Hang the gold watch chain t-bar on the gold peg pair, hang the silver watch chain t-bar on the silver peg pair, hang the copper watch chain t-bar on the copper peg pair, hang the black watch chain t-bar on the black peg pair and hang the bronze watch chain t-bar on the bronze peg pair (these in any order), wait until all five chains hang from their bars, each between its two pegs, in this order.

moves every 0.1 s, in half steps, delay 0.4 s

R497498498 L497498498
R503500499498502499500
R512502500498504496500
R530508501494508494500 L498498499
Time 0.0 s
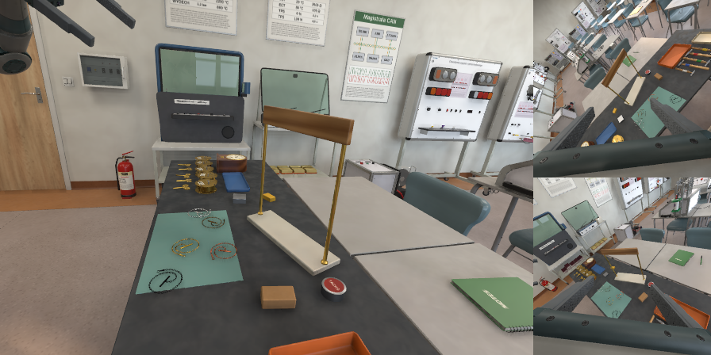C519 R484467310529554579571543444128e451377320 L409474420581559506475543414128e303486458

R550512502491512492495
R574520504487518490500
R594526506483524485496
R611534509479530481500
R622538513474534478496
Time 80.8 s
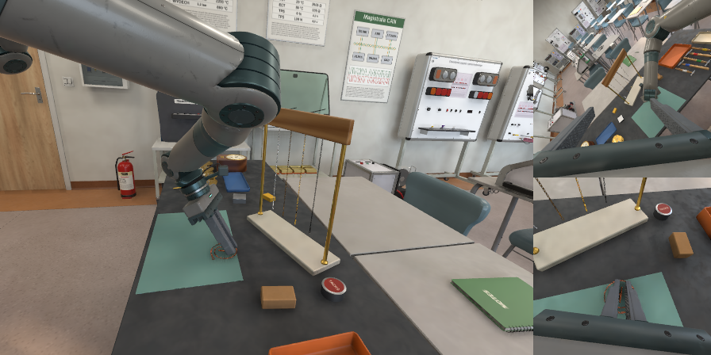C519 R484603397550587495490500400012e492497342 L409474420581559506475543414128e303486458

hold
hold
hold
R498498499502498501488
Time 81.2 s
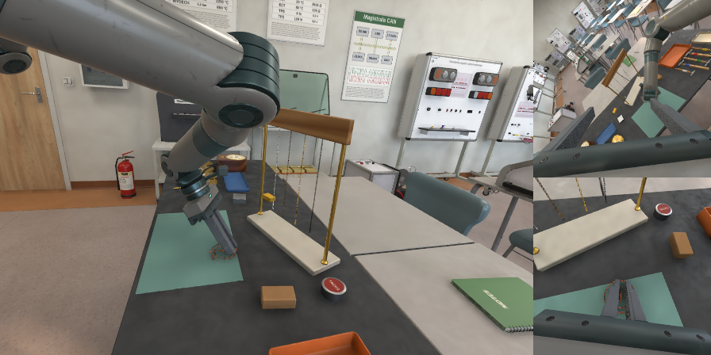C519 R484603397550587495490500400012e492497343 L409474420581559506475543414128e303486458

hold
hold
R499498497500500500500
hold
hold
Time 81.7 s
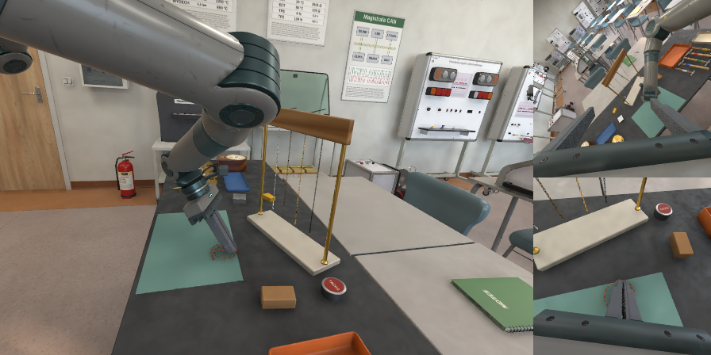C519 R484603397550587495491500400003e492497342 L409474420581559506475543414128e303486458

R498498499
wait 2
R498496499
R498492499
R498482499
R499472497
R502458497501504498500
R503446495503506499500
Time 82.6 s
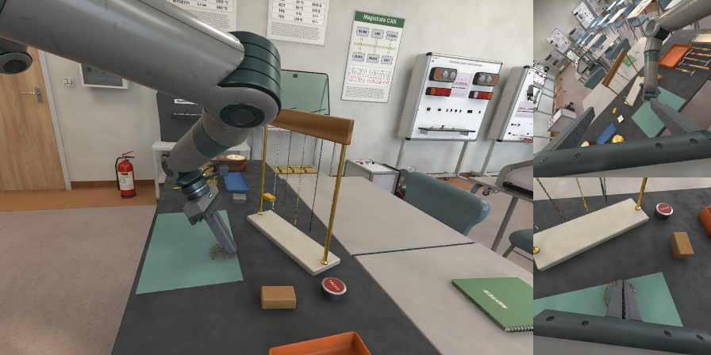C519 R484603397549587496491500400003e492497342 L409474420581559506475543414128e303486458

R505428496503508499500
R505414496503510499500
R505398496504512500500
R507384492505514499500e521436484
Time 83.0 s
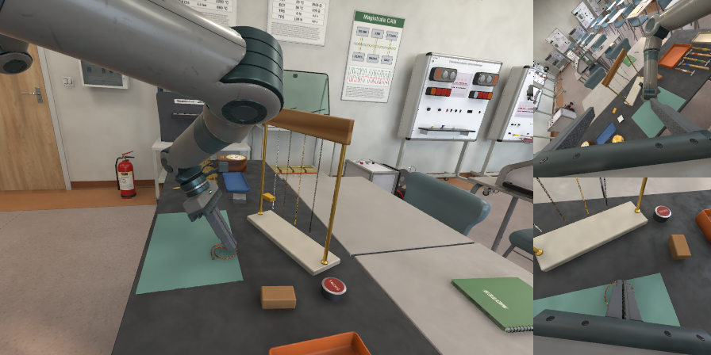C519 R484600397549587496491500400003e493495342 L409474420581559506475543414128e303486458

R508370491505516499500
R511360490505518499500
R516354489505520499500
R520354486506522497500
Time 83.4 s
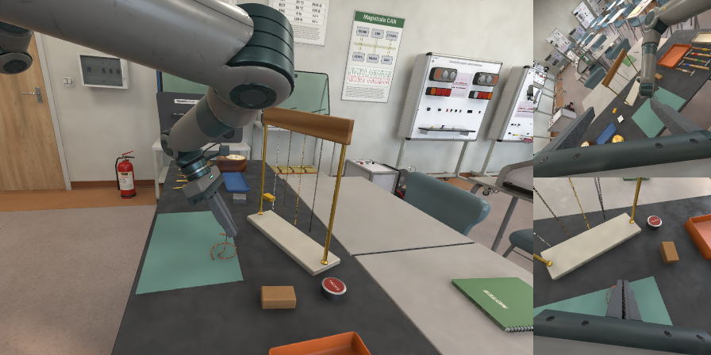C519 R485588396549587495486502401003e496489339 L409474420581559506475543414128e303486458

R529358482506522497500e517426466 Le497504501
R536366477507524495500e518432462
R547374472509524496500e518434453 Le498502499
R557382466509524496500
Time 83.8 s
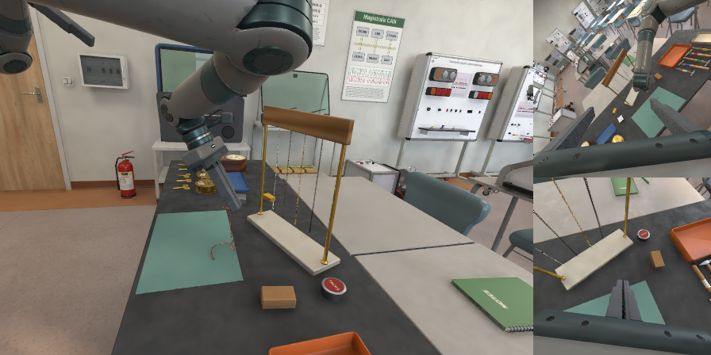C519 R487568395549587494478506403003e499478335 L409474420581559506475543414128e303486458

R569392462509524496500
R581400457507524495500
R591410451506524497500
R602416448507524495500
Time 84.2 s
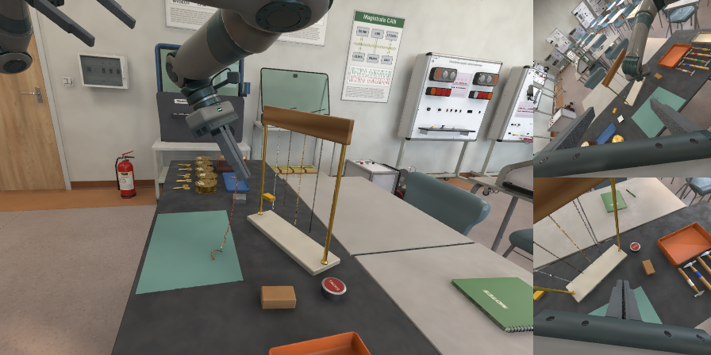C519 R492547392550586492466511406003e502467329 L409474420581559506475543414128e302486458

R609422444507524495500
R616428440507522495500
R620432438507522492500e508482423
R620434441507522492500e504480433
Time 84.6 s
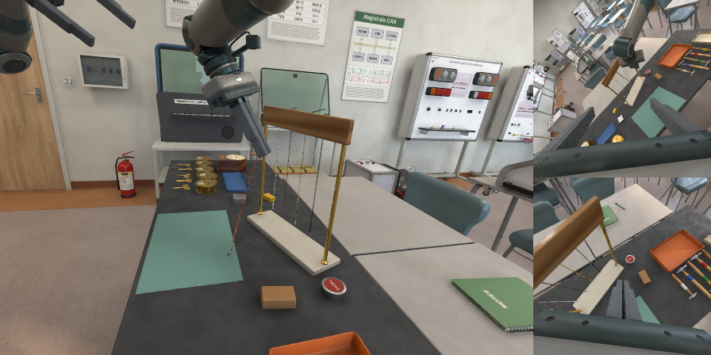C519 R503532387550586489455515412003e505460318 L409474420581559506475543414128e302486458

R620438445507524492500
R619440456507524492500
R618448469507524492500
R616454484507522492500
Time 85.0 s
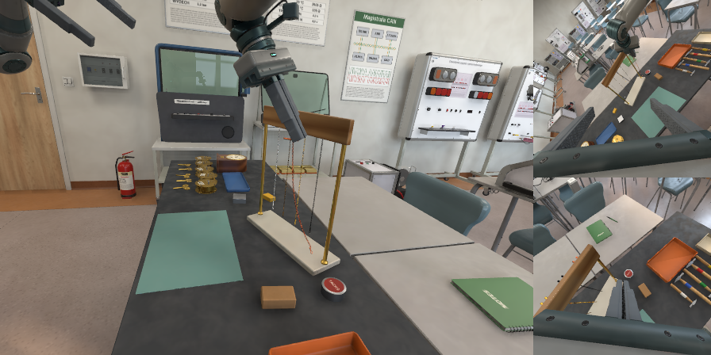C519 R521520378550586487445520419003e507457304 L409474420581559506475543414128e302486458

R613462501507522492500
R607470516505522491500
R594480534504520493500
R576490549502518492500e489492591
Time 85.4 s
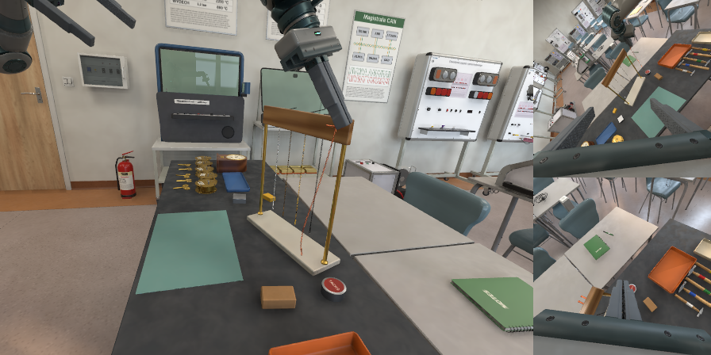C519 R540512371551585483436524427003e508455297 L409474420581559506475543414128e303486458

R555500565502516497500e484494607
R534508576499514497500
R513514584499512502500
R496520586497510501500
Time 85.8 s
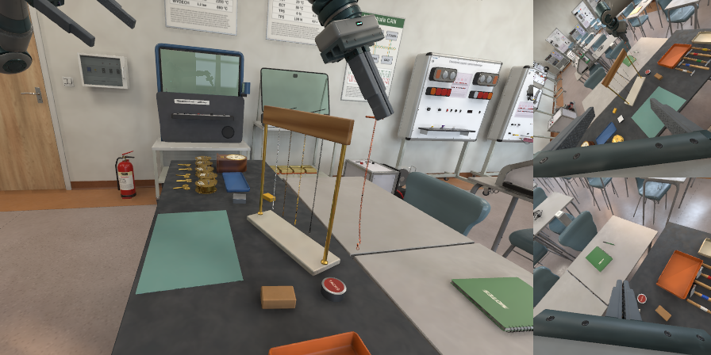C519 R557507372551584479428528436003e507454302 L409474420581559506475543414128e302486458

R483524580496508502500
R472522572495504504500
R463520559496502507500
R457518549496502507500
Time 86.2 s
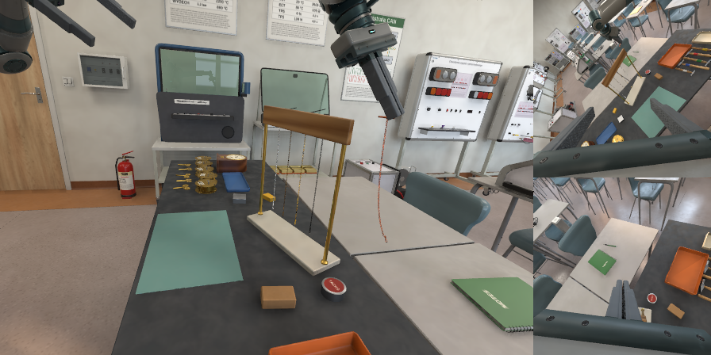C519 R565508382549583475423528442003e505453317 L409474420581559506475543414128e302486458

R459514539497500505500
R465512528497500505500
R474506520
hold
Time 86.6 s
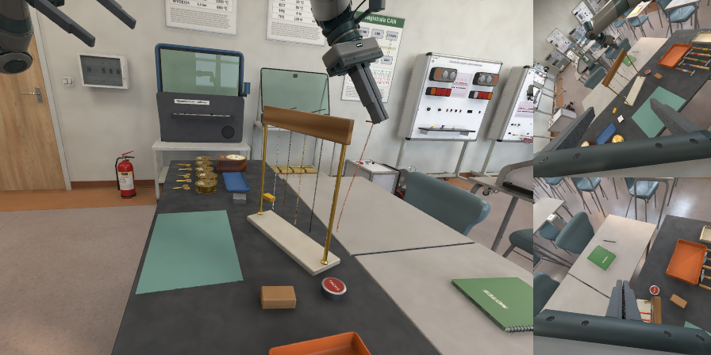C519 R562512394546584471421525445003e500455333 L409474420581559506475543414128e303486458

R490500506
hold
hold
hold
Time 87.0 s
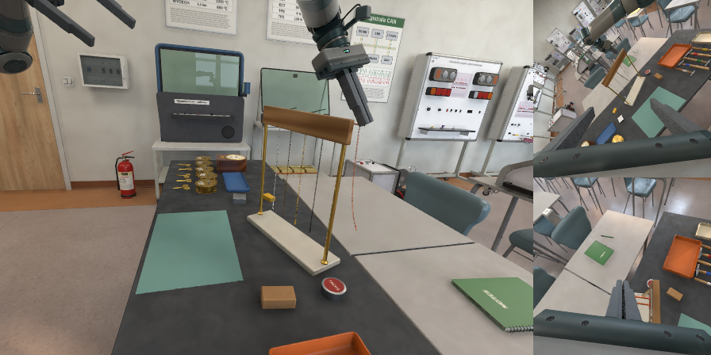C519 R557514399544585470420521444003e497456339 L409474420581559506475543414128e303486458

hold
hold
R495496497
R494496499
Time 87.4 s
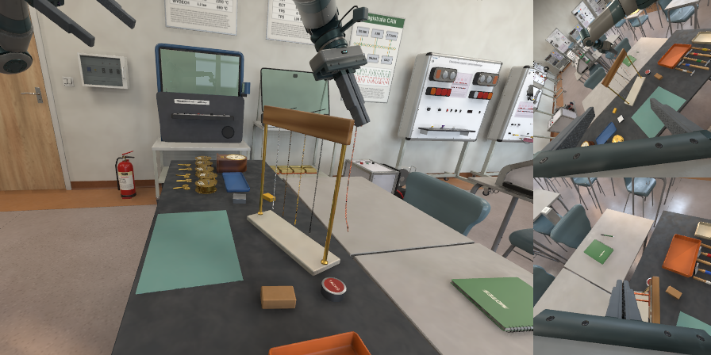C519 R556514400543585470420521444003e497456340 L409474420581559506475543414128e303486458

hold
hold
hold
hold
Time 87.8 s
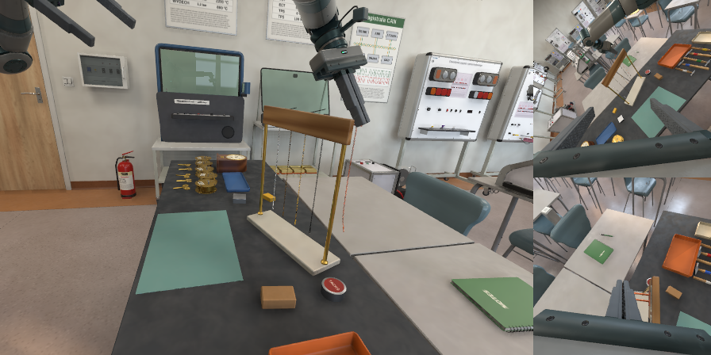C519 R556514400543585470420521444003e497456340 L409474420581559506475543414128e303486458

hold
hold
hold
hold
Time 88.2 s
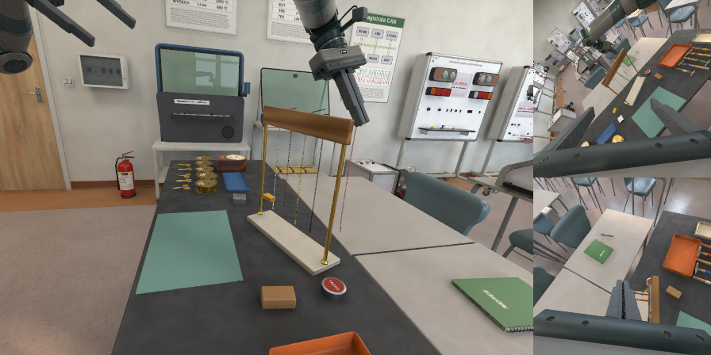C519 R556514400543585470420521444003e497456340 L409474420581559506475543414128e303486458

hold
hold
hold
hold
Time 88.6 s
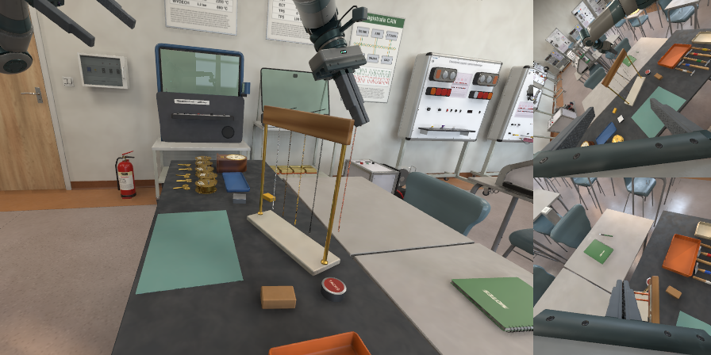C519 R556514400543585470420521444003e497456340 L409474420581559506475543414128e303486458

R495498497499500502500
R493498496
R488498493495500504500
R484500488494500506500
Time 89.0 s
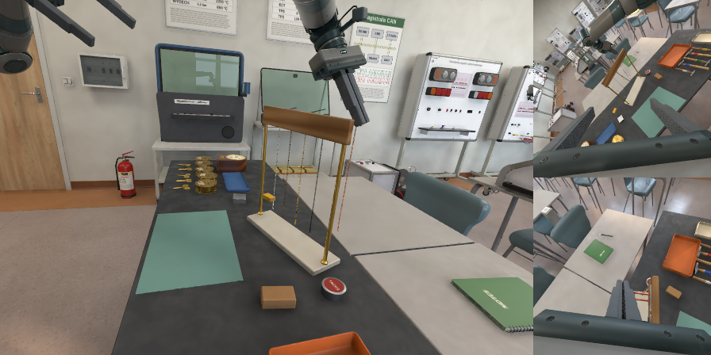C519 R556514400543585470420521444003e497456340 L409474420581559506475543414128e303486458

R477502484491500511500
R472502481489502515500
R466504478488502516500
R465504477487502518500
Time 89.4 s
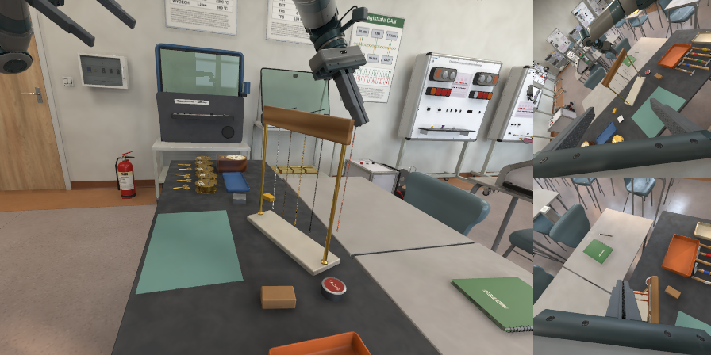C519 R556514400542585469419520444003e497456340 L409474420581559506475543414128e303486458

R466506478488500516500
R470506480489500515500
R477506484493500512500e492502518
R484506488495500509500
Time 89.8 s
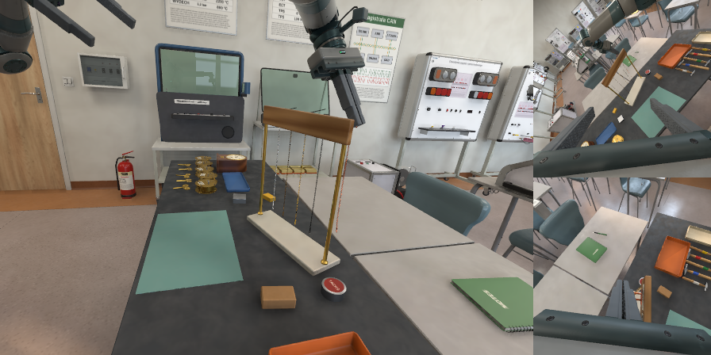C519 R552515397537586465418512444003e496457341 L409474420581559506475543414128e303486458

hold
R491502495
hold
hold
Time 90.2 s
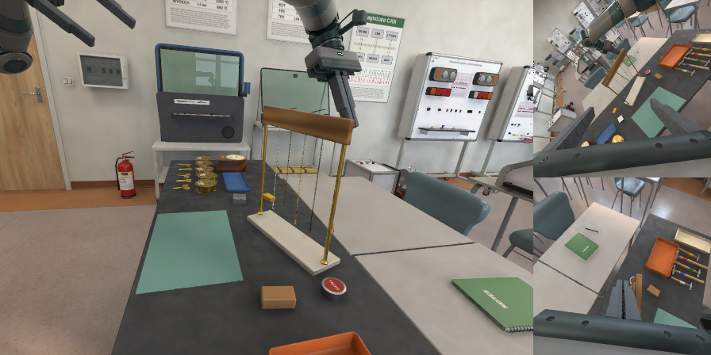C519 R548517395530587460418502443003e496458342 L409474420581559506475543414128e303486458

hold
hold
hold
R497496498500500500514
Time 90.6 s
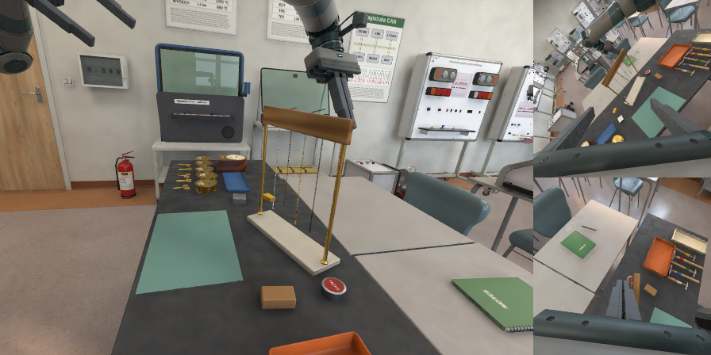C519 R547517394528587459418499443003e496457342 L409474420581559506475543414128e303486458

R497496498500500500507
hold
hold
hold
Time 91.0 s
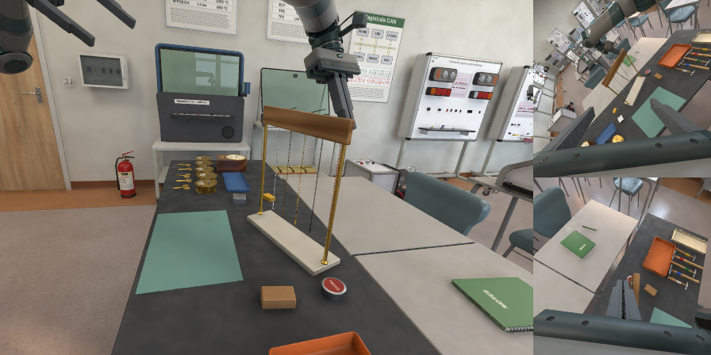C519 R547518394528587459418499443003e496457342 L409474420581559506475543414128e303486458

R497494498
R497490498
R497480498
R497470498
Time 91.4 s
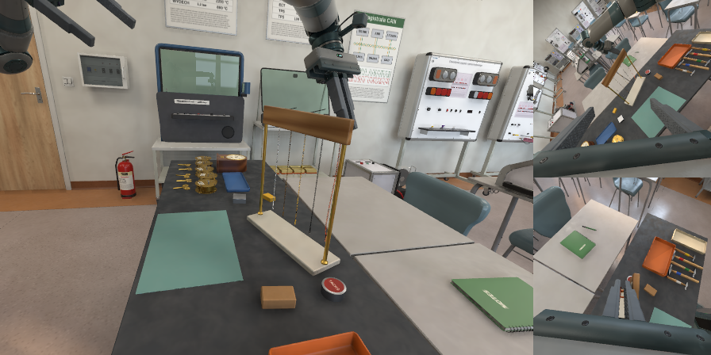C519 R547517394528587459418499443009e496457342 L409474420581559506475543414128e303486458

R498450499
R500432500
R502412501
R505400503
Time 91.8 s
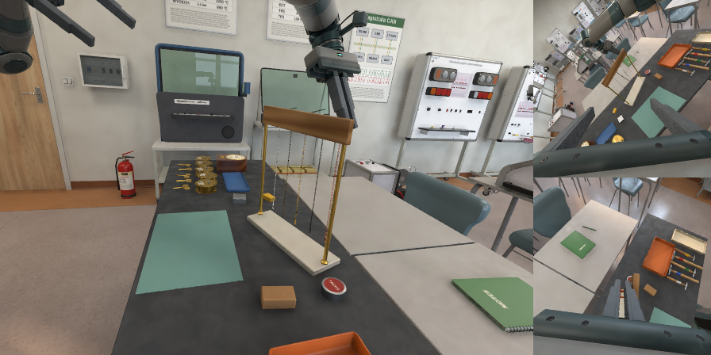C519 R547517394528587459418499443009e496457342 L409474420581559506475543414128e303486458

R508394507
R511398509
R511410509
R509428508499500497540
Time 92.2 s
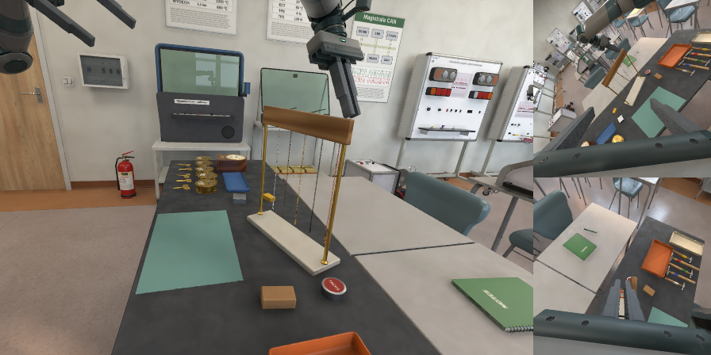C519 R548508394527587459418499443009e495453343 L409474420581559506475543414128e303486458

R506448506499500497540
R502468501499500497520
hold
R498490496
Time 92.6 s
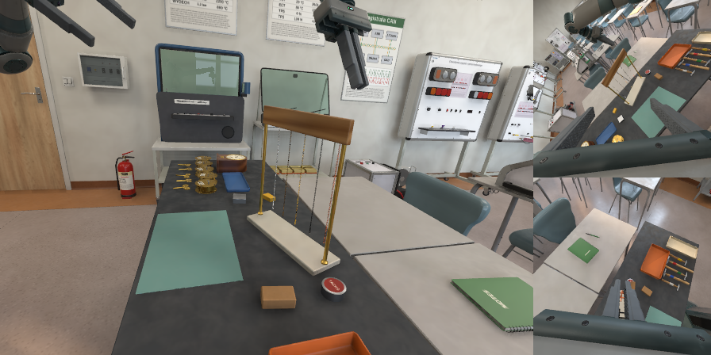C519 R550493396527587459418499443009e490446349 L409474420581559506475543414128e303486458

R498494496500500500500
hold
R495498497
hold
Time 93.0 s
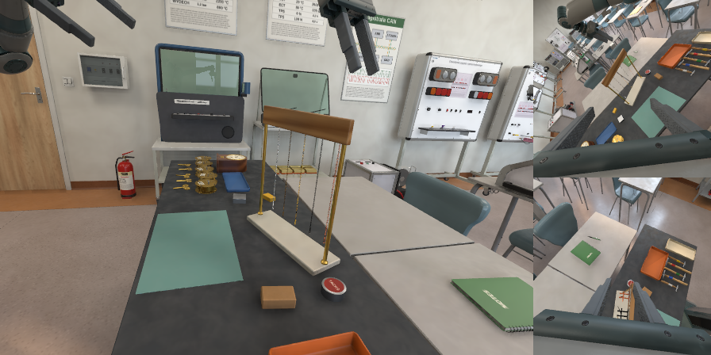C519 R551487397528587459417500444050e486443354 L409474420581559506475543414128e303486458

hold
hold
R495500493
R493500491
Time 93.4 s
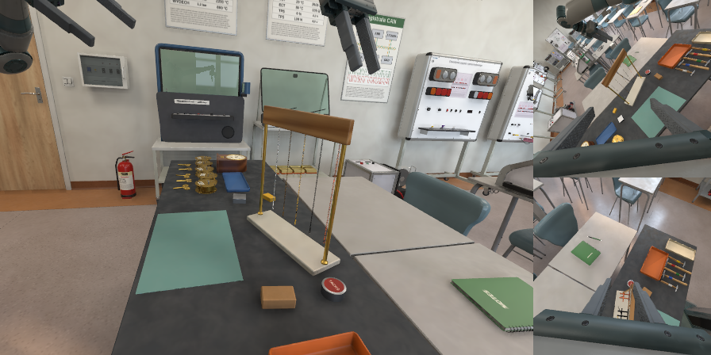C519 R551486397528587459418499443050e485443355 L409474420581559506475543414128e303486458

hold
hold
hold
hold
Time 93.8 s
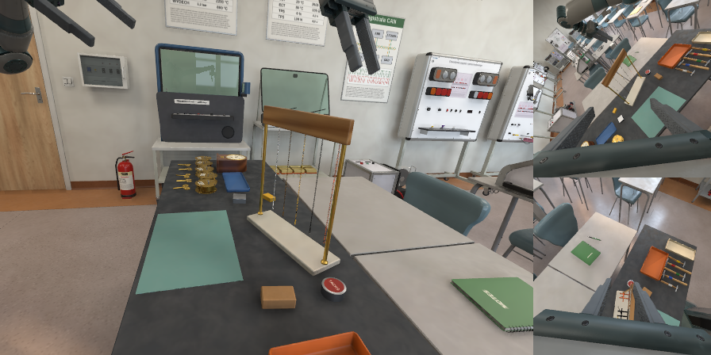C519 R551486397528587459417499444050e486443354 L409474420581559506475543414128e303486458

hold
hold
hold
hold
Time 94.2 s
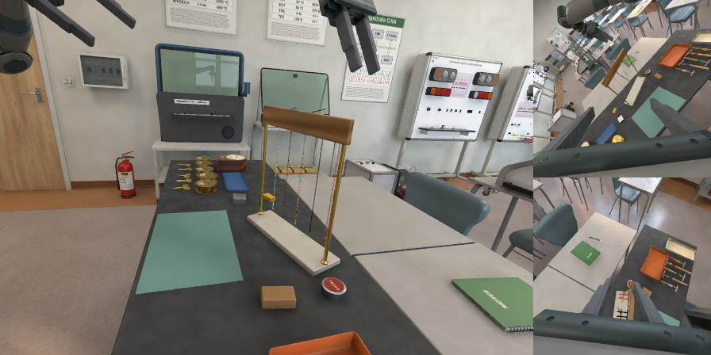C519 R551487396528587459417499444050e487443353 L409474420581559506475543414128e303486458

hold
hold
hold
hold
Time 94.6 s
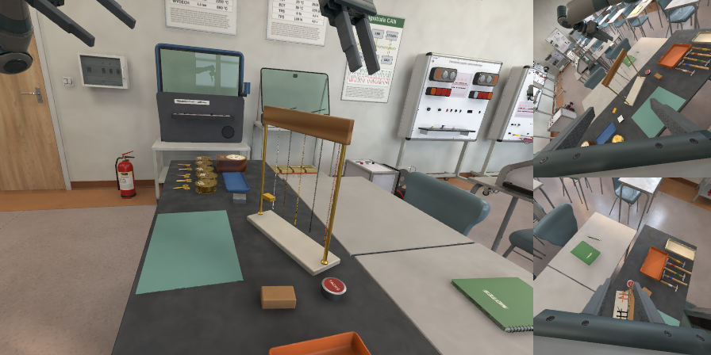C519 R551487396528587459417499444050e487443353 L409474420581559506475543414128e303486458

hold
hold
hold
hold
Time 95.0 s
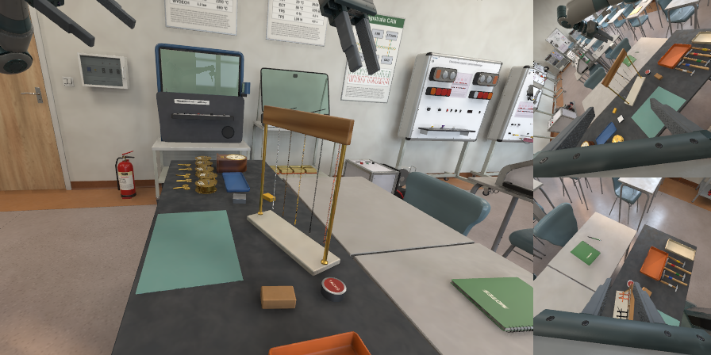C519 R551486396528587459417499444050e487443353 L409474420581559506475543414128e303486458

hold
hold
hold
hold
